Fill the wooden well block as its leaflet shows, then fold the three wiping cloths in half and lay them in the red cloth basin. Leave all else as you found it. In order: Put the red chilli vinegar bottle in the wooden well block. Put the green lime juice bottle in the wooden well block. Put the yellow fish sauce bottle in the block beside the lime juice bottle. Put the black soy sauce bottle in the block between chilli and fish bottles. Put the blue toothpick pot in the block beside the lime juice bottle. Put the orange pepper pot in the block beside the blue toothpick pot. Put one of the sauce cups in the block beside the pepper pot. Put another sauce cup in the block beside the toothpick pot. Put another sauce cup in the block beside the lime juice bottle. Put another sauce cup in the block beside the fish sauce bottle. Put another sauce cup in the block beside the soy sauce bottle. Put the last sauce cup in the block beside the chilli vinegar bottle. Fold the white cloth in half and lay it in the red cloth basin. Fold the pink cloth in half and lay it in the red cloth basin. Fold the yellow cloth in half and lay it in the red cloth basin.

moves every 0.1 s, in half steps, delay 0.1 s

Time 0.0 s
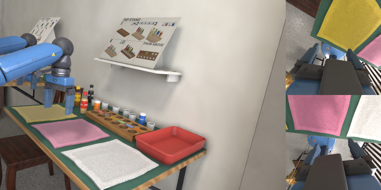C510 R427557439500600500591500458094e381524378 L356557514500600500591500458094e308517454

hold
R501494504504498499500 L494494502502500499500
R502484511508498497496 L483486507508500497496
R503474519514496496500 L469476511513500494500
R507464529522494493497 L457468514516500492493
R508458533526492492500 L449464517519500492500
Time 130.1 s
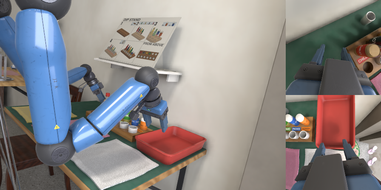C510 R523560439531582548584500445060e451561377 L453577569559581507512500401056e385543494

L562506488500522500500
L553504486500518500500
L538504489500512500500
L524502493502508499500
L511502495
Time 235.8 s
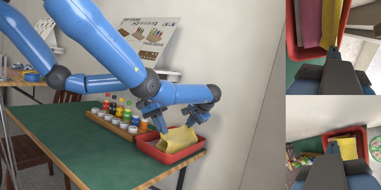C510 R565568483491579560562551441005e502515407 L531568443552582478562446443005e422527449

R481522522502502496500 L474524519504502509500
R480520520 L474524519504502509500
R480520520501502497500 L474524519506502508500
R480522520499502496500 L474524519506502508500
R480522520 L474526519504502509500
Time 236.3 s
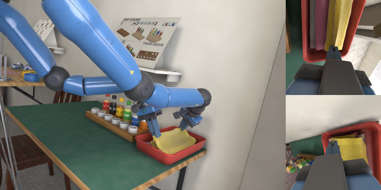C510 R560574489493580560563550441005e498518409 L525574449546587481565453440005e420529450

R481520522 L474526519504502509500
R483518518501502497500 L478522517504502509500
R487516516 L481518515503502508500
R491512511 L485514510502502506500
R494506509 L487510506
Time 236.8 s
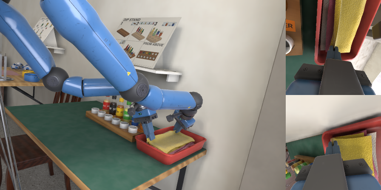C510 R555580493495580560564549440005e495520411 L521580453540590483567459438005e418530451

hold
hold
hold
R501500502502502499517 L496502501499502503517
hold
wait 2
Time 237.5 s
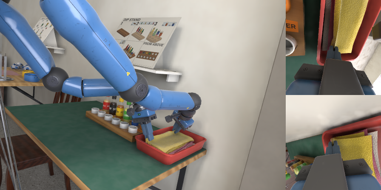C510 R554580494495580560564549440005e494520411 L520580454539591484567460437005e418530452

hold
L499500503
hold
hold
R501484494 L503482501502498499500
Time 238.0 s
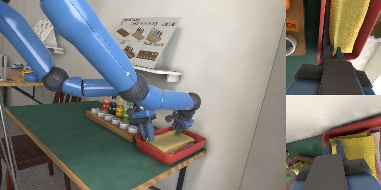C510 R554580494496580560564549440022e494520411 L519581454538591483567460437022e418530452

R501466490 L503464498503498498500
R498450479500504500500 L495450489503502493500
R493442468499508503500 L482444481505506489500
R486446454498512504500 L468446473507508488500
R480454444497516507500 L458454470510512486500
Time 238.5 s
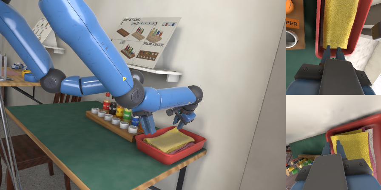C510 R554571490497580560561549438022e491525407 L518571452542589485564459435022e415533450

R474464443497518507500 L451464473513514487500
R475472444496520508508 L446472480514518488508
R473484453495520511500 L447484492517520493500
R472494458495520511515 L448494501519522497515
R472498461495522511500 L448496505521524498500
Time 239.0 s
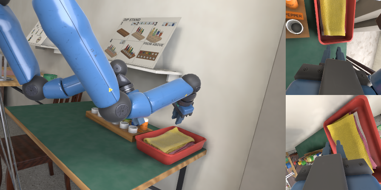C510 R548561475502582557546550427022e483535398 L505561446550586489549462422022e402541446

R471498464495520511516 L450498507522524500522
R471498464494520509500 L453498505520524501500
R470498462494520509507 L456498505520524501507
R470498462496520508500 L457496507520524501500
R470498462496520508507 L458498509520524501507
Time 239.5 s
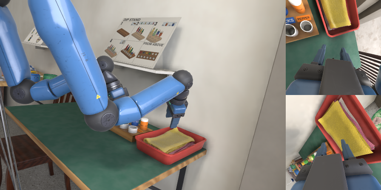C510 R540561464506585552525549417051e475541393 L491561448549587495529479407051e391545445

R468496463496520508500 L459498508520524501500
R468496463496520508507 L461496507520524501508
R467498464496520508500 L464496507520524501500
R467498464497520509507 L464498507520524501507
R464498464497520507500 L465498509520524501500
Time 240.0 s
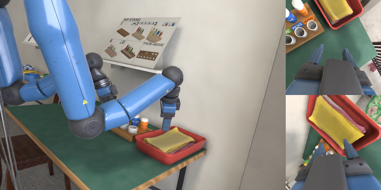C510 R531560454509588547505547412065e466545387 L480560450548588501506498400066e383548445

R462498465497520507508 L463498510520522501507
R459498467497520507500 L462496511518522502500
R456496469498522504507 L461496514519524504507
R451496470498522504500 L461498514521524506500
R450498468499524506507 L460498512521524506507
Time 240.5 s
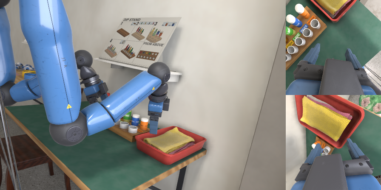C510 R520559444514589543484545412087e456548380 L470559453547588507483516403087e374550444

R449498467501524504500 L461498514521522506500
R447498468499524503500 L463498513519522504500
R451498473499522503500 L467496512518520505500
R458498477499518503500 L471498510515516504500
R469498482501514502500 L481498508509512503500
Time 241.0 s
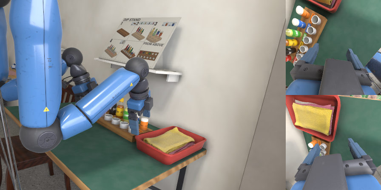C510 R506558436520590539463544418094e443550371 L459558456545588513461532414094e366550443

R478500488501510502500 L487498506507508503500
R489500495
hold
hold
hold
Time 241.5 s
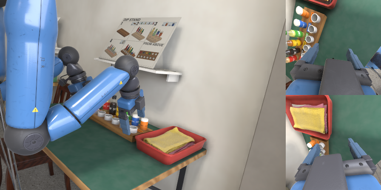C510 R501558433522590538456544421094e438550367 L456558458544588515455536418094e364550443

hold
L499500498
R501500502
hold
hold
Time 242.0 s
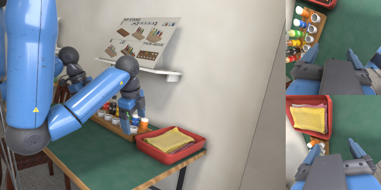C510 R501558433522590538456544421094e438550368 L456558457544588515455536418094e364550443

hold
hold
hold
hold
hold
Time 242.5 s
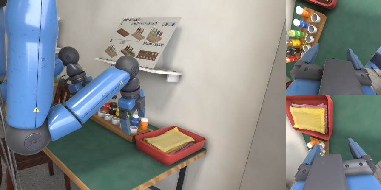C510 R501558433522590538456544421094e438550368 L456558457544588515455536418094e364550443

hold
hold
hold
hold
hold
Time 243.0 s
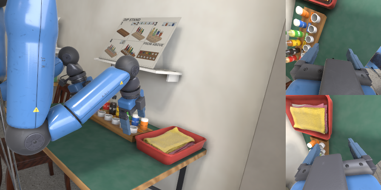C510 R501558433522590538456544421094e438550368 L456558457544588515455536418094e364550443

done
